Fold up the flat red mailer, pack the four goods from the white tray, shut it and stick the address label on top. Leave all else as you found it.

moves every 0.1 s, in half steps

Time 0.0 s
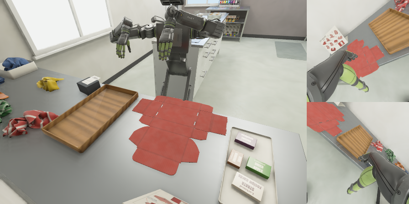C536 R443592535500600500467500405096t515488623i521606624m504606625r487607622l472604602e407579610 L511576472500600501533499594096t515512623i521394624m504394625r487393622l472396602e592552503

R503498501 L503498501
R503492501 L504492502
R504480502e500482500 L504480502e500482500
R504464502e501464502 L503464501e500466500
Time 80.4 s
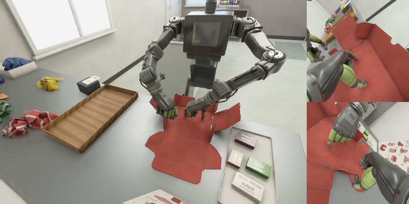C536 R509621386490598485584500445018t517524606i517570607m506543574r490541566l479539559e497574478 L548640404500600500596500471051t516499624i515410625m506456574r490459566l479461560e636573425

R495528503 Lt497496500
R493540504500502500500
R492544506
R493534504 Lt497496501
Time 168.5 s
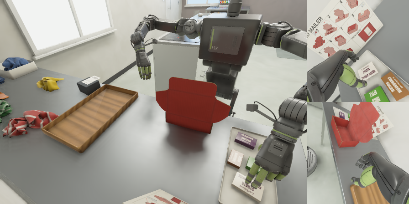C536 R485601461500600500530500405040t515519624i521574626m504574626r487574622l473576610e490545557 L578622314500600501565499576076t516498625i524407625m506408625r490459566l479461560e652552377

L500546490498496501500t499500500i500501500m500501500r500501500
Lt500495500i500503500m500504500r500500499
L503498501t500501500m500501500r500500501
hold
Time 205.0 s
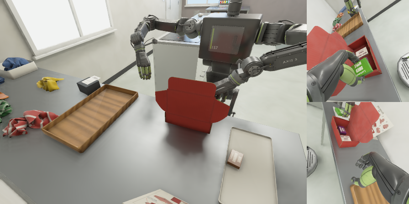C536 R485601461500600500530500405040t515519624i521574626m504574626r487574622l473576610e490546556 L566612400501600500597499475047t515484624i523423626m506422625r490457556l478458551e659537379

L444498524499534503500
L468496514501520502500
L493496504500506500500
hold
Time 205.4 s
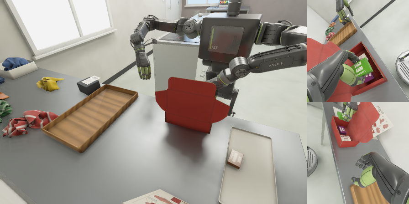C536 R485601461500600500530500405040t515519624i521574626m504574626r487574622l473576610e490546556 L558612403500600500592500460047t515484624i523423626m506422625r490457556l478458551e650540378

Lt502487498
hold
hold
L486524490
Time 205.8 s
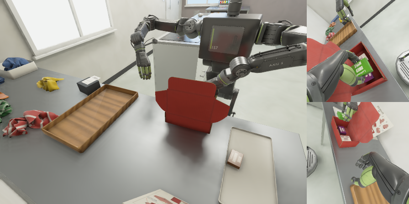C536 R485601461500600500530500405040t515519624i521574626m504574626r487574622l473576610e490546556 L558612403500600500592500460047t516484624i523423626m506423625r490457556l478458551e650540378

L473550482
L477560484
L487556487e476532500
L496552493e481526501
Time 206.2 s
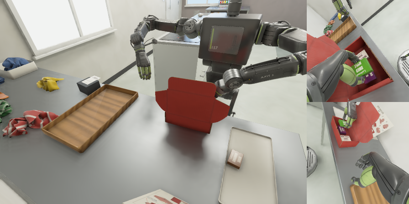C536 R485601461500600500530500405040t515519624i521574626m504574626r487574622l473576610e490546556 L553624399501600500592499460047t516484624i523423626m506423625r490457556l478458551e644548378

L500546500
L503540501
L503526501t500490499i500505499m500505499
L503514501t500497500i500502500m500502500
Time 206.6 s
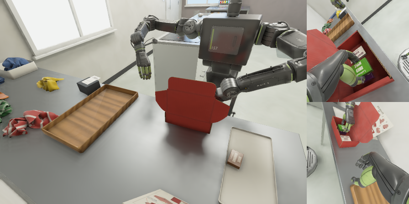C536 R485601461500600500530500405040t515519624i521574626m504574626r487574622l473576610e490546556 L553633399501600500592500460047t516484624i524423626m506423625r490457556l478458551e642553378

Lt500501500i500499500m500499500
Lt500503500i500497500m500497500
Lt500505500i500495500m500495500
Lt500506500i500493500m500494500r500502504l500502504
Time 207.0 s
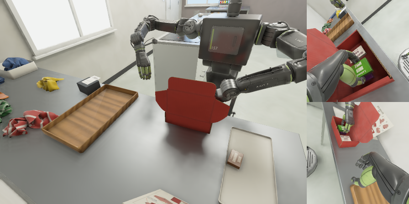C536 R485601461500600500530500405040t515519624i521574626m504574626r487574622l473576610e490546556 L553634399500600500592500460053t516488624i524420626m506420625r490457556l478458551e642553378

Lt500504500i500496500m500496500l500501503
Lt500501500r500502507l501502506
L503492501r500500504l501501503
L504464502r500500504l500500502
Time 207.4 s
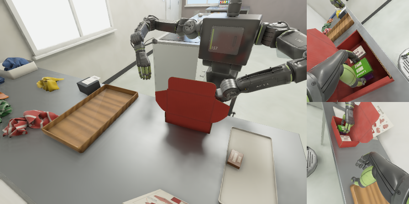C536 R485601461500600500530500405040t515519624i521574626m504574626r487574622l473576610e490546556 L553633399500600500592500460061t516491624i524416626m506416625r490459562l479461556e642553378

L508432504m500499500r500500502l500500502e516458499
L518418509500498500500r500500502e526448499
L528424513500496500500t499501500i500499500r500500502e534450501
L541442511503490501500m500499500l500500502e547460502
